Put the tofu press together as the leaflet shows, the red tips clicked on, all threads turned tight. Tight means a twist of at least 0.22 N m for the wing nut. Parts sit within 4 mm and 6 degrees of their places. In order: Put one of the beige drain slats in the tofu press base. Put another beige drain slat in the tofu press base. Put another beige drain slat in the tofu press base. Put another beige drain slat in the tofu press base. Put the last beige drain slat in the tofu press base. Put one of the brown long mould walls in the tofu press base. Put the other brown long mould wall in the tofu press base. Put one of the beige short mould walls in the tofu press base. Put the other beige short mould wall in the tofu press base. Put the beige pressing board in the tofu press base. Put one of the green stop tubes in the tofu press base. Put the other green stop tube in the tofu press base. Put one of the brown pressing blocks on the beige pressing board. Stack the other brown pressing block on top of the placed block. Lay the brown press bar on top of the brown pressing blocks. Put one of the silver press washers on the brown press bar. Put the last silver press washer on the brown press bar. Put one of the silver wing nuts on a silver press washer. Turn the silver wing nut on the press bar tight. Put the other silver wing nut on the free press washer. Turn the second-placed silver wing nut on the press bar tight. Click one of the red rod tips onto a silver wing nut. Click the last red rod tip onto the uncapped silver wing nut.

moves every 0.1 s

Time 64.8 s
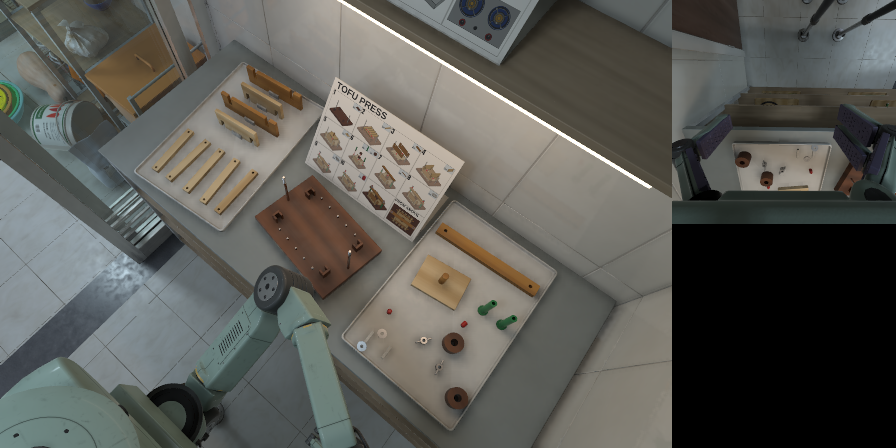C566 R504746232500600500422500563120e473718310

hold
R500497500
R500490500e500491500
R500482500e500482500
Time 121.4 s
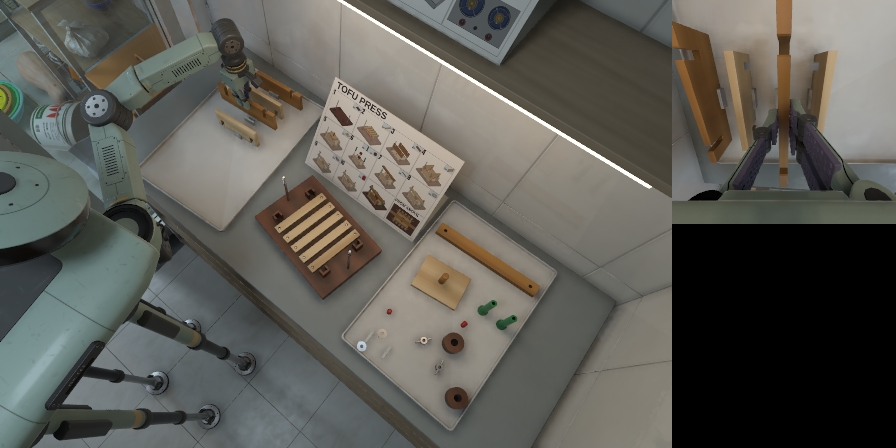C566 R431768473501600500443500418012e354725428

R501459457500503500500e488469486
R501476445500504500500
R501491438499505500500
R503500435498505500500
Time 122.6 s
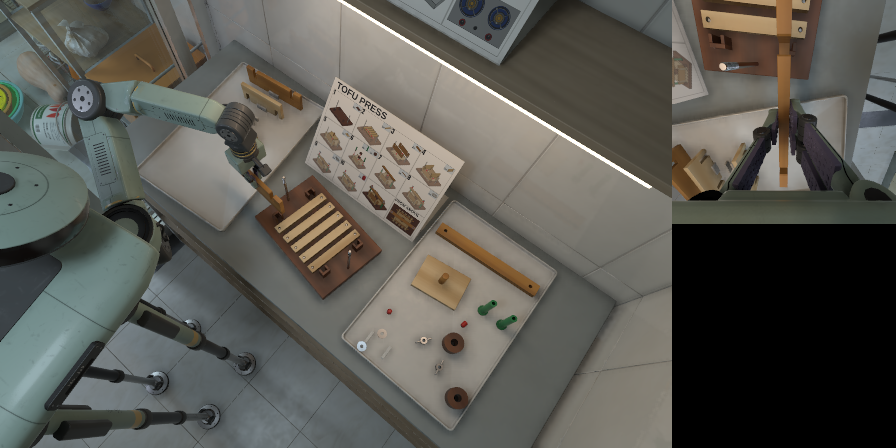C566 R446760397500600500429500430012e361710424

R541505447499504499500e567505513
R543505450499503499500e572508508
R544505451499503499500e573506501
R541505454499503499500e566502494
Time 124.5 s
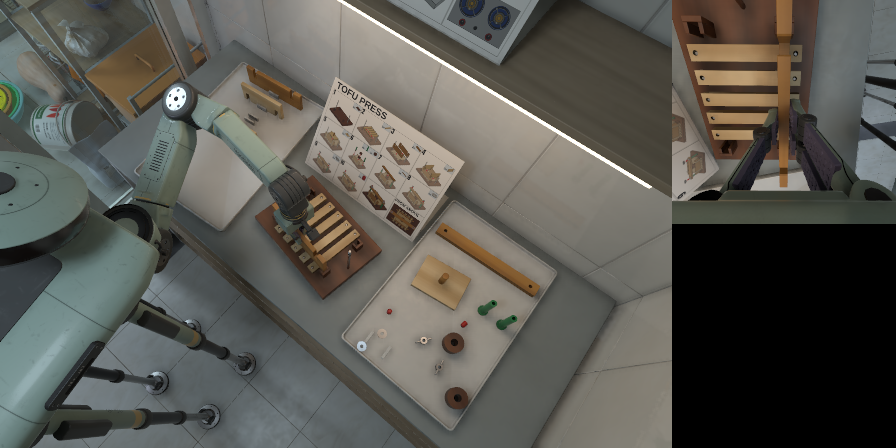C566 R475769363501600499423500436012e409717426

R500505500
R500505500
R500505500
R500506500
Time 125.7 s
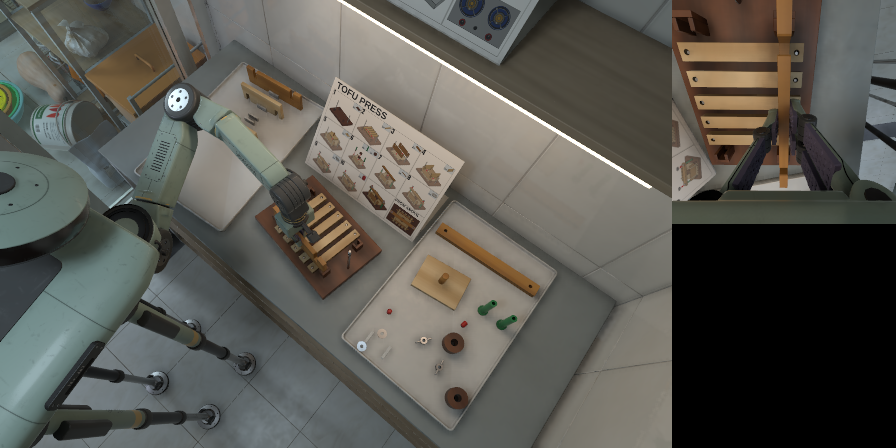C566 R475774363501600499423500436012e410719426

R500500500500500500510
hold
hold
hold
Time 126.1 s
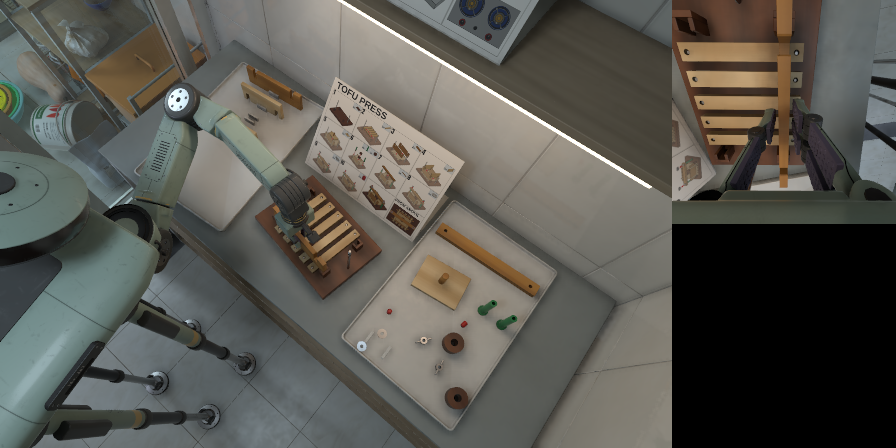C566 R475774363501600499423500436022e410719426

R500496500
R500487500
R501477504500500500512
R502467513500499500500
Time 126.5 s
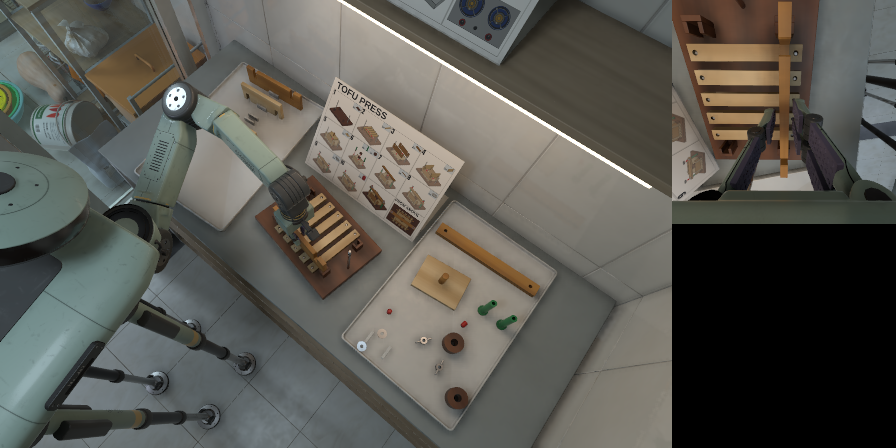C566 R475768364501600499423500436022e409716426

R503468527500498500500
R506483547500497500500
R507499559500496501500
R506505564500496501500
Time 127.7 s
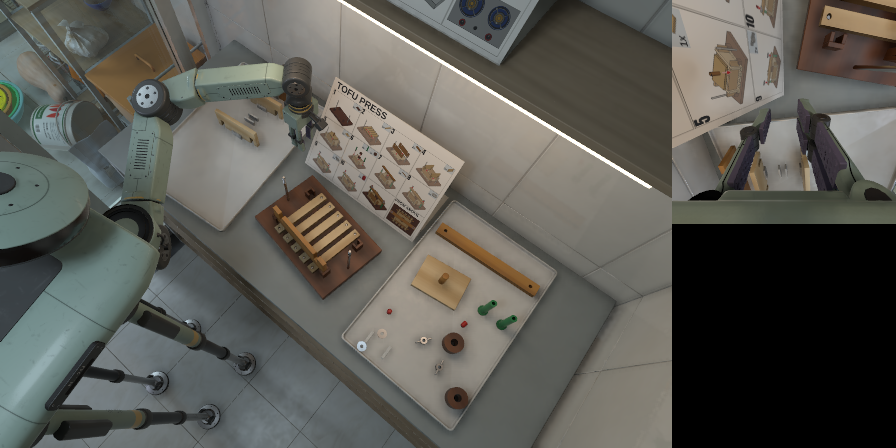C566 R476764438500600498435499424034e388721431

R486506563502497500500
R482506563501496500500
R478505561501497500500
R474506560501497500500
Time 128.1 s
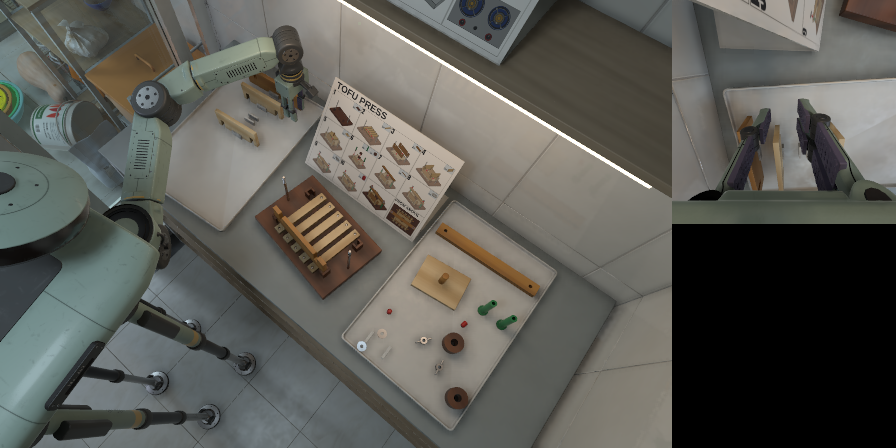C566 R468766465500600499438499421034e387724432

R471506558501497500500
R470505558501497500500
R471505556502497500500
R473506551502498500500
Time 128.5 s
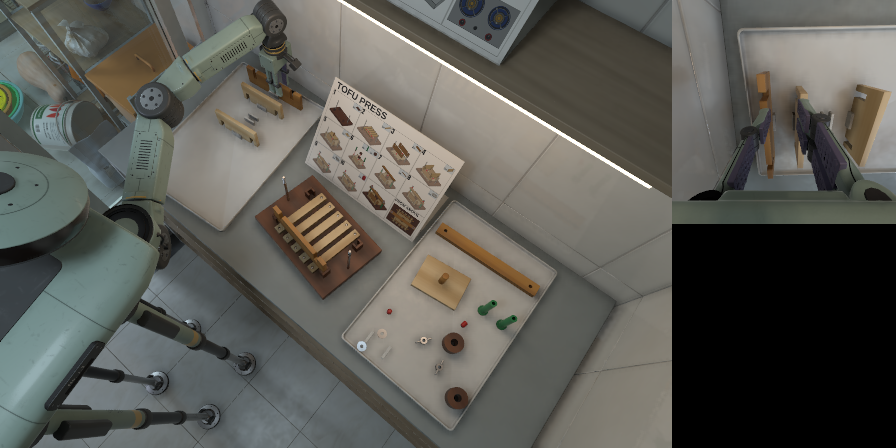C566 R456768490500600499442499419034e389726433

R478508542502498501500
R488513525
R495514512
R498509505501500500500
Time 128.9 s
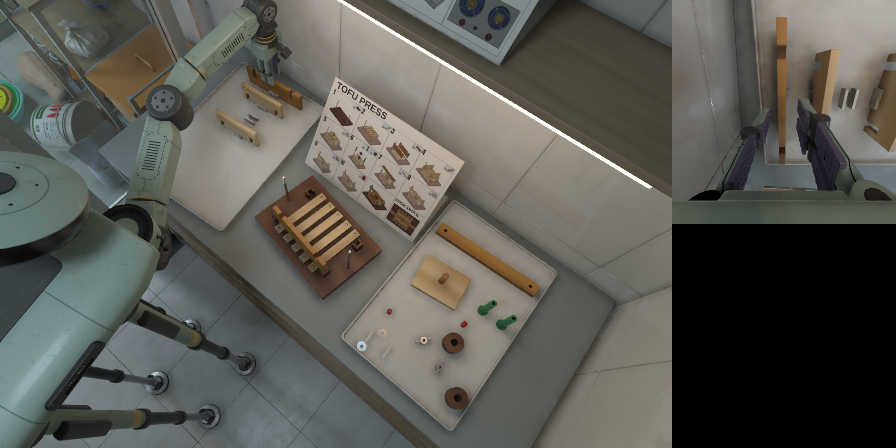C566 R449773502500600499443499418034e394728433

hold
R501500500
hold
hold
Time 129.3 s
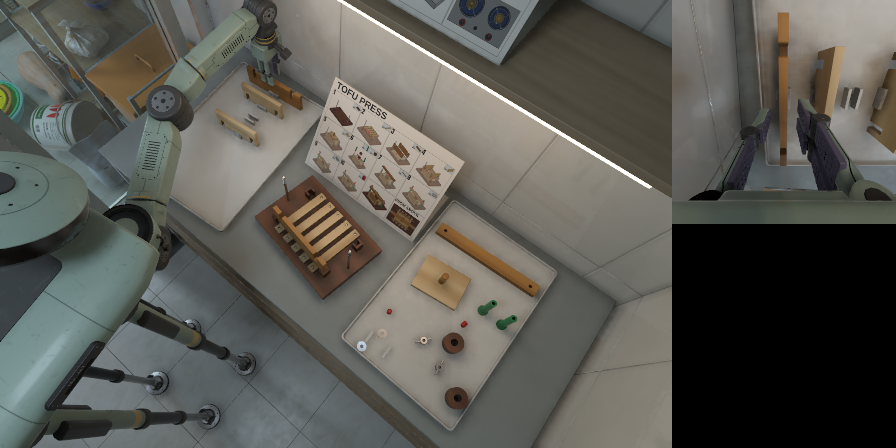C566 R449773502500600500443500418034e394729433

hold
R500506500
R501512500
R500516501
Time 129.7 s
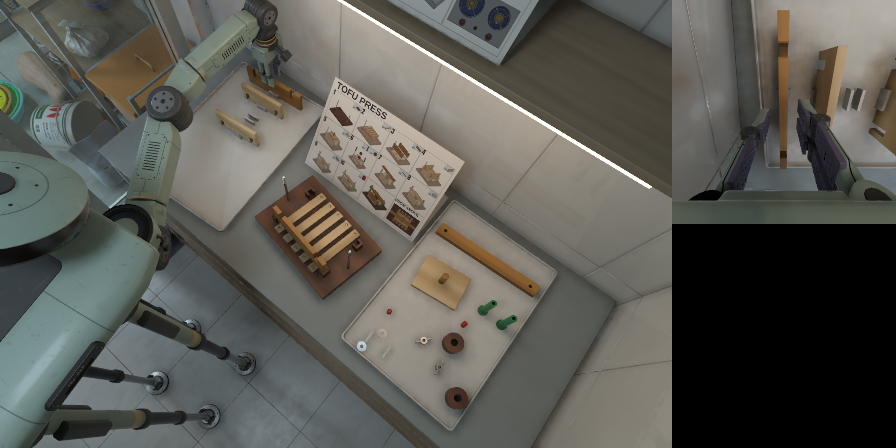C566 R449775502500600500443500418034e393730433

R500517501
R500515500
R500512500
R500506500
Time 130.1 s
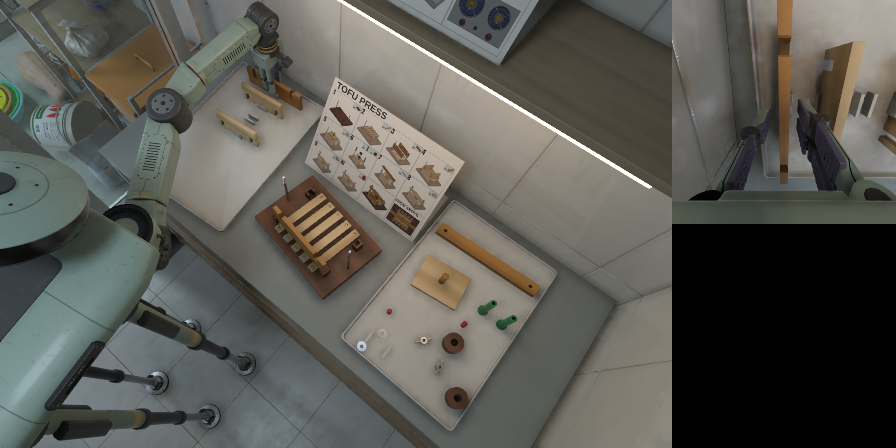C566 R449782502500600500443500418034e392733434

hold
hold
R500500500500500500473
hold
hold
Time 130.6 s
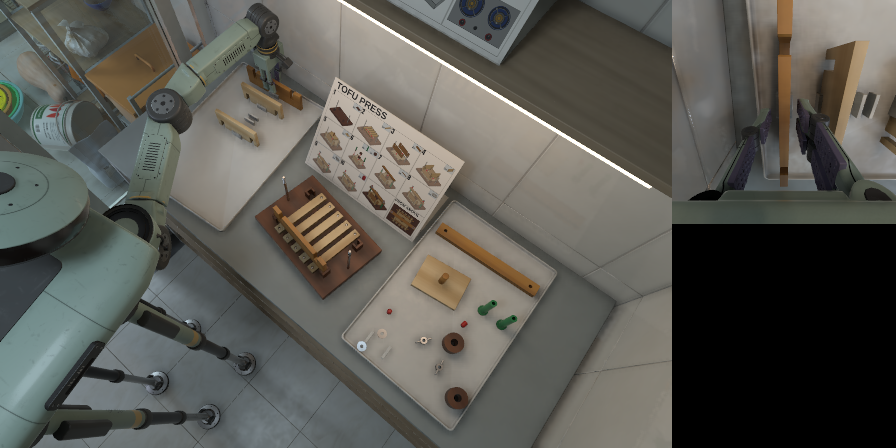C566 R449783502500600500443500418030e391733434

hold
hold
hold
hold
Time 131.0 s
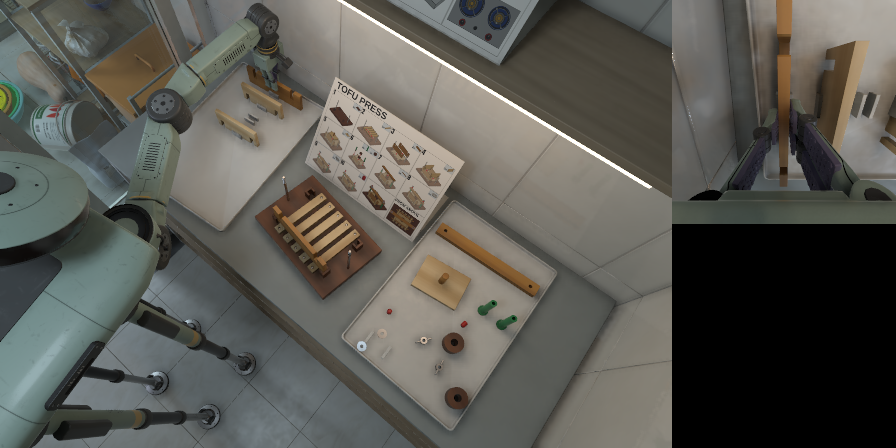C566 R449783502500600500443500418012e391733434

hold
hold
hold
R500490500
R500479499
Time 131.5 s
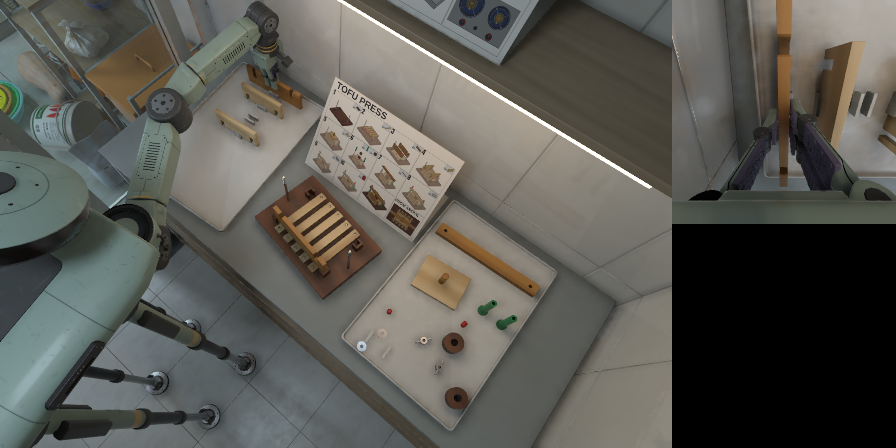C566 R449780502500600500443500418012e392732434

R501465494
R503457487500501500500
R507460471500502500500
R509471455500503500500
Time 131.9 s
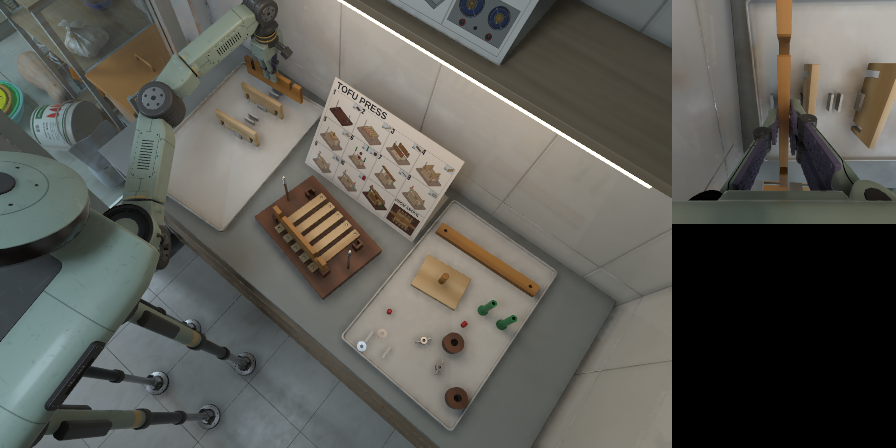C566 R452764493500600501442501419012e390724432

R511483445500504500500
R512493442499504500500
R515498440498505500500
R516498439498505500500
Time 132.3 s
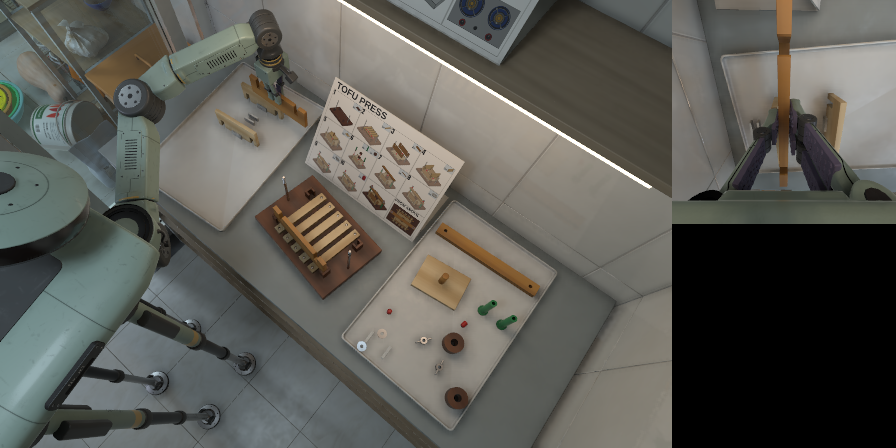C566 R457760468500600501436501423012e378720431

R517498439498504500500
R518498440499504500500
R520498442499504500500
R522498441499504500500
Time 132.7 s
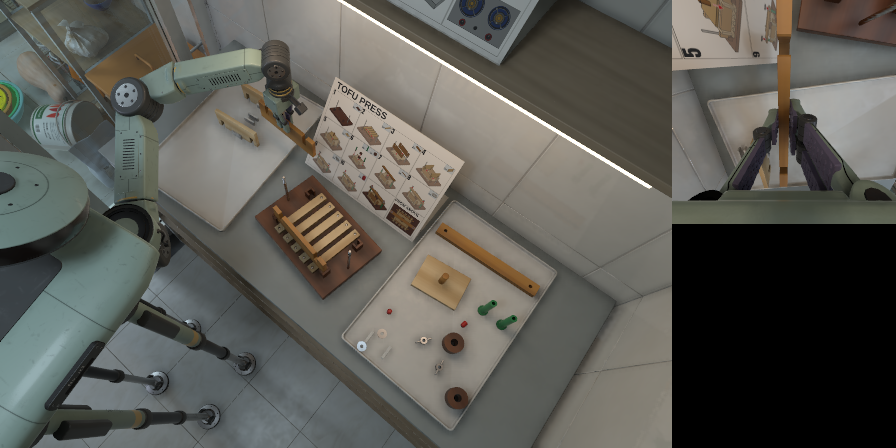C566 R464760446500600501432501426012e377718430

R524498441499504500500
R525498444499504499500
R527498445499503499500
R529498445499503500500
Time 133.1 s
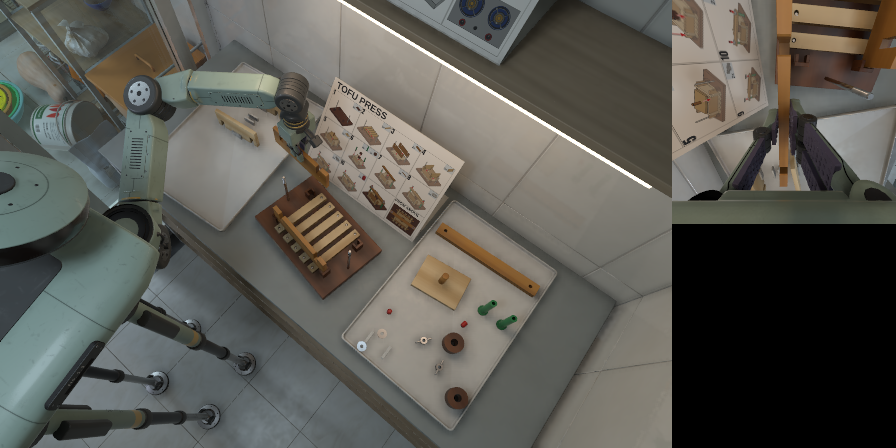C566 R475759421501600501428501430012e387715429

R531498446499503500500
R532499447499503500500
R532498447499503499500
R532499449500503499500
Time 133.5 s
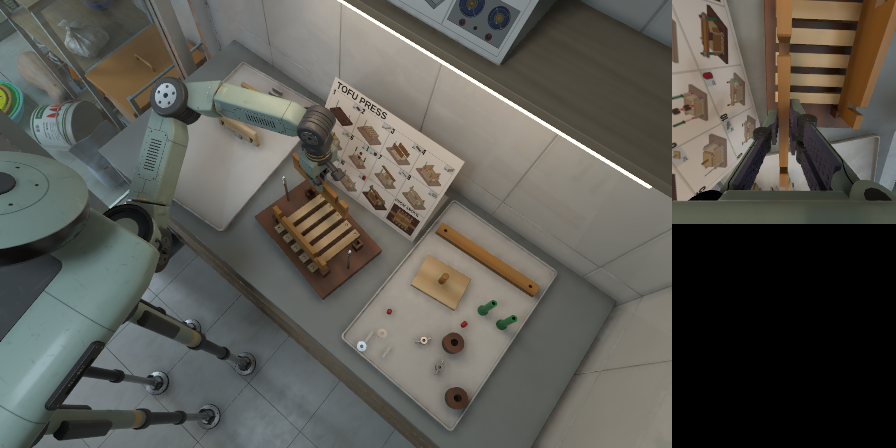C566 R491758394500600500425500434012e404712425

R526509458500503499500
R520519468
R511522483
R504519494
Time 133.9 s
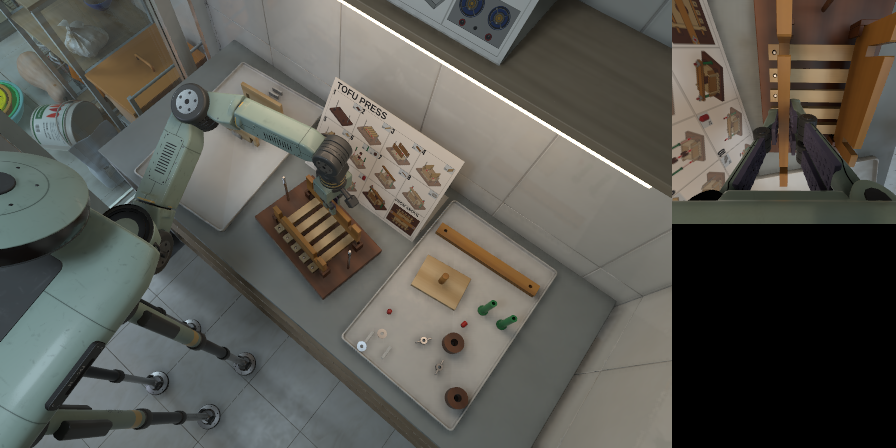C566 R498765383500600501424501436012e417713422

R501511499
hold
hold
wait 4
R499501500
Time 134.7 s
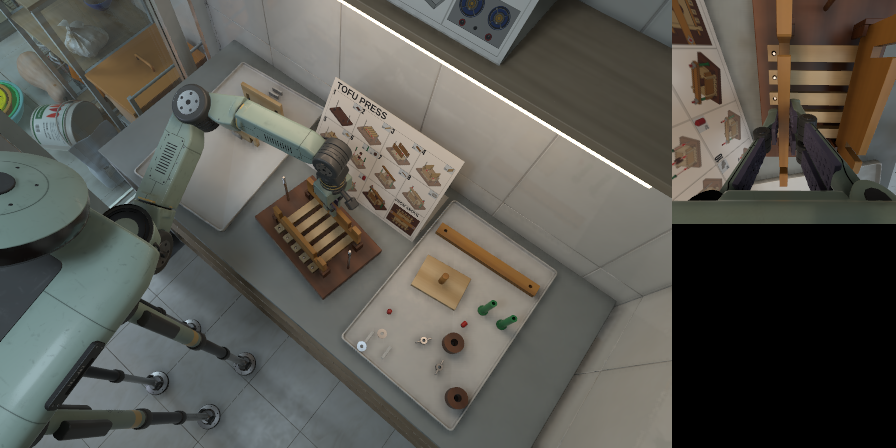C566 R498768383501600500424501436012e417714422

R499503500
R500504500499501500500
R500505500
R500505500500500500500
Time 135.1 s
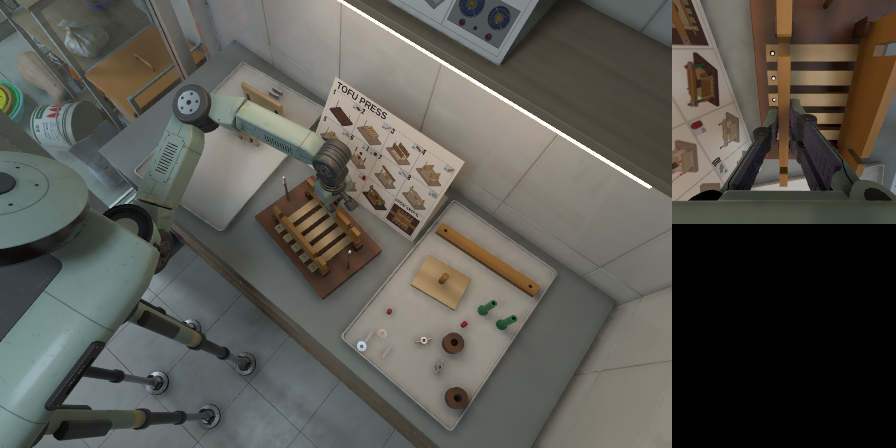C566 R498770383501600499423500436012e417716423

R500504500
R500504500
R500505500
R500505500
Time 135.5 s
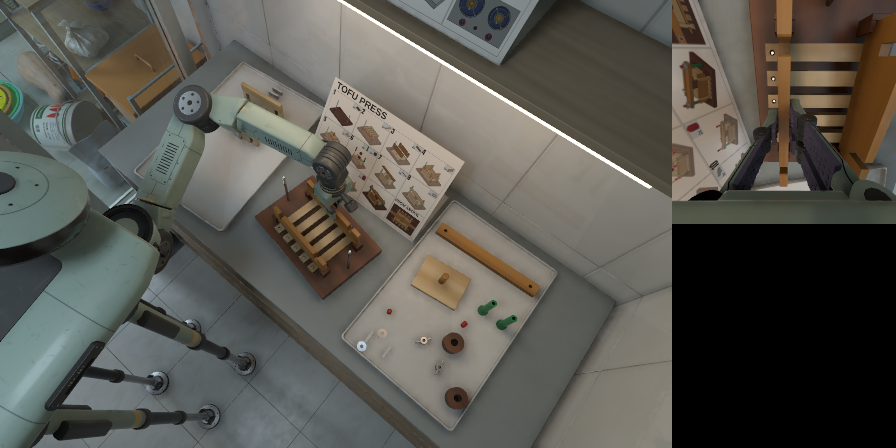C566 R498772383501600500423500436012e417716423

R500504500
R500504500
R500504500
R500503500
